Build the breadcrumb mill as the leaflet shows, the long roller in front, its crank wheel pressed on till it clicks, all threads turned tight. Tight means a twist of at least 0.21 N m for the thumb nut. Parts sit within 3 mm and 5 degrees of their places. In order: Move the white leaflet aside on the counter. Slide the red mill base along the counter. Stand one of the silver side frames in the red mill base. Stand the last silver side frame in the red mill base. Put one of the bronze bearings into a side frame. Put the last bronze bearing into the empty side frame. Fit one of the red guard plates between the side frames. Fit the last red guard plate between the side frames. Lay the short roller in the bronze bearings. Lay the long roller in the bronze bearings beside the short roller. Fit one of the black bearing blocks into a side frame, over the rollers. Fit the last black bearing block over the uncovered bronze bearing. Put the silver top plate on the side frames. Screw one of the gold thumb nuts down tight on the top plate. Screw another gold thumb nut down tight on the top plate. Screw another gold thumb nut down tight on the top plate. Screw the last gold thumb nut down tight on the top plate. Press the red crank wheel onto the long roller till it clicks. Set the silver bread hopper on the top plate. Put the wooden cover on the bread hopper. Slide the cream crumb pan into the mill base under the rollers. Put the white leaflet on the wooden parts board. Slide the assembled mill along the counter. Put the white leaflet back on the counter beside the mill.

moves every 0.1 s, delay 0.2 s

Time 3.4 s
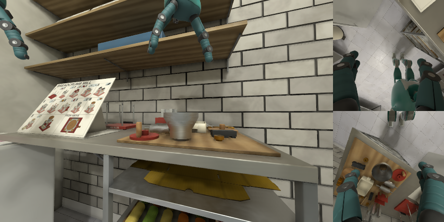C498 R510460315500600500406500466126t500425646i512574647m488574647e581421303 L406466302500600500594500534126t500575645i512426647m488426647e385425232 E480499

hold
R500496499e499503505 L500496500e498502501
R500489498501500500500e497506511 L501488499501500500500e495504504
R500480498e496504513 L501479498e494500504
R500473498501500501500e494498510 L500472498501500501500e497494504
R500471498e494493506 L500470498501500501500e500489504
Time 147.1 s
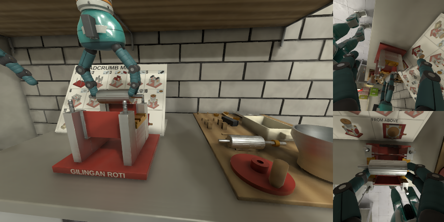C514 R466501320501599516600499501078t500451646i512547647m488545647e540448303 L418496306542590509479500598126t500575646i512426647m488426647e382470231 E480514

hold
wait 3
R501499500500500501500
R502501500499500501500
R503502501499500501500
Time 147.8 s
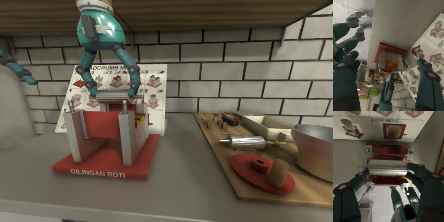C514 R467502320500599515600500501078t500451646i512547647m488545647e540448304 L418496306542590509479500598126t500575646i512426647m488426647e382470231 E480514

R502503501499500501500
R501503500
R500503499
R500503499
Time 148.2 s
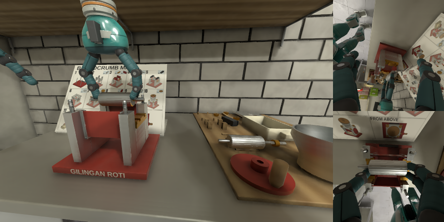C514 R467504321499599514600501501078t500451646i512547647m488545647e542449304 L418496306542590509479500598126t500575646i512426647m488426647e382470231 E480514

R500504499
R500504499
R500503500
R500503500
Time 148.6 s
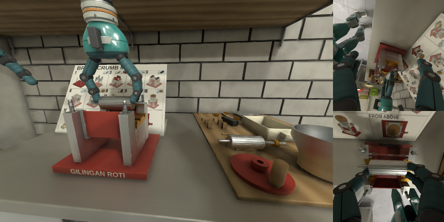C514 R467506321499599514600501501078t500451646i512547647m488545647e542451305 L418496306542590509479500598126t500575646i512426647m488426647e382470231 E480514

R500504499
R500504499
R500503500
R501503500
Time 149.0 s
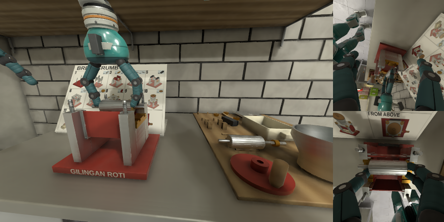C514 R467509321499599514600501501078t500451646i512547647m488545647e542452305 L418496306542590509479500598126t500575646i512426647m488426647e382470231 E480514

R501503499
R500504500
R500504500
R500503499
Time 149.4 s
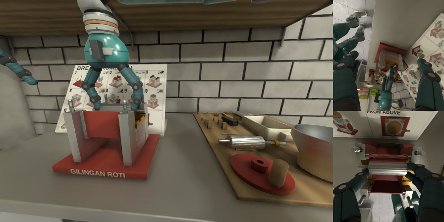C514 R467511321499599514600501500078t500451646i512547647m488545647e542453305 L418496306542590509479500598126t500575646i512426647m488426647e382470231 E480514

R500503500
R500503500
hold
R500498500
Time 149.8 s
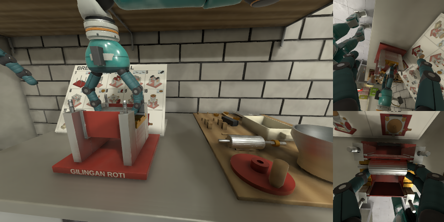C514 R467513321499599514600501500078t500451646i512547647m488545646e542454305 L418496306542590509479500598126t500575646i512426647m488426647e382470231 E480514

hold
hold
hold
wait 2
R500500499t500524497i500481498m500482498
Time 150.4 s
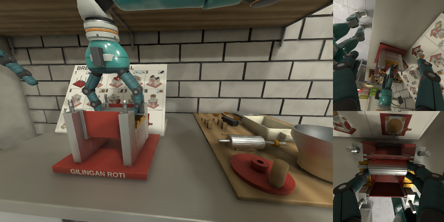C514 R467513321499599514600501500078t500451646i512547647m488545646e542454305 L418496306542590509479500598126t500575646i512426647m488426647e382470231 E480514

Rt500506500i500495500m500496500
R500499500t500499500i500501500m500501500
Rt500498500i500502500m500502500
Rt500497500i500503500m500503500
Rt500496500i500505500m500507500
Rt500492500i500510500m500510500
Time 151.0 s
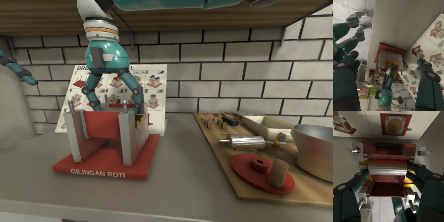C514 R467513321499599514600501500083t500448645i512549647m488547646e542454306 L418496306542590509479500598126t500575646i512426647m488426647e382470231 E480514

Rt500494500i500511499m500508500
R501500500t500497500i500510499
Ri500507499
hold
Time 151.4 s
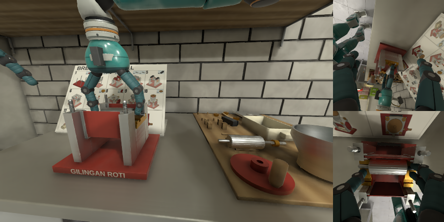C514 R467513321499599514600501500099t500442646i512560646m488557646e542454306 L418496306542590509479500598126t500575646i512426647m488426647e382470231 E480514

hold
Ri500502500
Ri500501500
R500497500
R501488500i500499500
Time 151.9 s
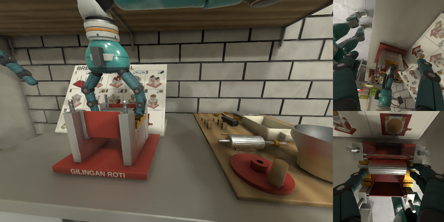C514 R467513321499599514600501500100t500442646i512561647m488557646e542454306 L418496306542590509479500598126t500575646i512426647m488426647e382470231 E480514

R507480501
R523479501498501500500i500498500
R541485501496502500500i500498500
R554494502495503500500i500497500
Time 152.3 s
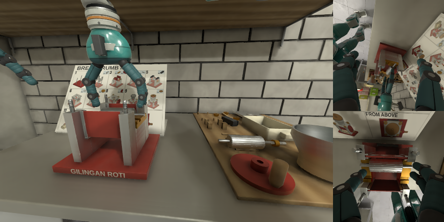C514 R472506321499599513600501500100t500442646i512560647m488557646e546451306 L418496306542590509479500598126t500575646i512426647m488426647e382470231 E480514

R561502502494503500500
R563505501493504500500i500498500
R563505501493504500500
R562505501493504500500
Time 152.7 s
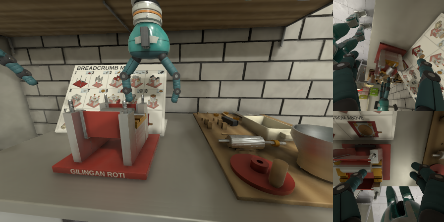C514 R500506321498600505600502494098t500442646i512558646m488557646e571451307 L418496306542590509479500598126t500575646i512426647m488426647e382470231 E480514

R563505502492504500500
R563505502492505500500e553501480
R562506502493505500500e550499476
R561506501494504501500
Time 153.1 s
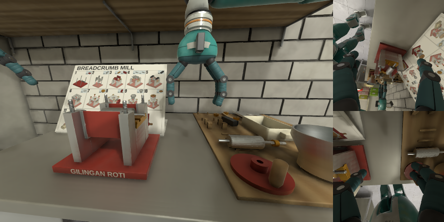C514 R524508322498600496599502488098t500442646i512557646m488557646e595453300 L418496306542590509479500598126t500575646i512426647m488426647e382470231 E480514

R558506501494503501500
R550508501495502500500
R538511501497502500500
R523513501498501500500
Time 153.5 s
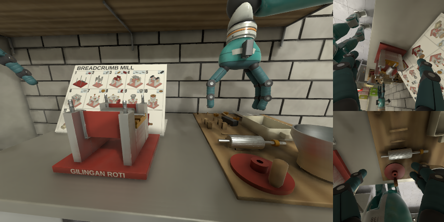C514 R550511322496599488599502483098t500442646i512557646m488557646e613453289 L418496306542590509479500598126t500575646i512426647m488426647e381470231 E480514

R510513500
R503508500
hold
hold
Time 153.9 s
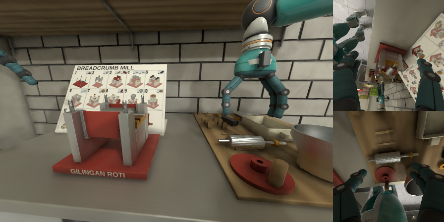C514 R555516322496599487598502483098t500442646i512557646m488557646e616454286 L418496306542590509479500598126t500575646i512426647m488426647e382470231 E480514

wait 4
R500508501501501500500
R499517502502501500500
R500525501
R500527501501501500500
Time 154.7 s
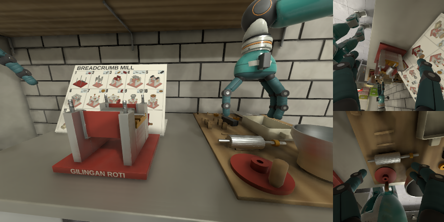C514 R554519323496599488598502482098t500442646i512557646m488557646e616455286 L418496306542590509479500598126t500575646i512426647m488426647e382470231 E480514

R500526500
R500522500
R500516500
R500512500e499500501
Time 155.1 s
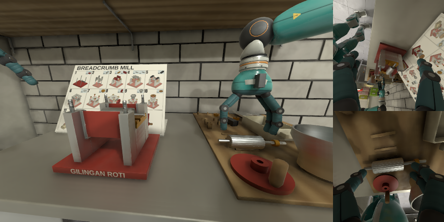C514 R554530323496599489598502481098t500442646i512557646m488557646e616459287 L418496306542590509479500598126t500575646i512426647m488426647e382470231 E480514

R500507500
hold
hold
hold
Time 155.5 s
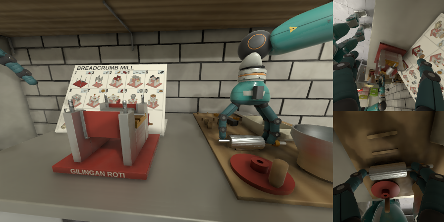C514 R554533323496599489598502481098t500442646i512557646m488557646e616459288 L418496306542590509479500598126t500575646i512426647m488426647e382470231 E480514

Rt500505500i500494500m500494500
hold
hold
Rt500502500i500494500m500494500
Rt500502500i500494500m500494500
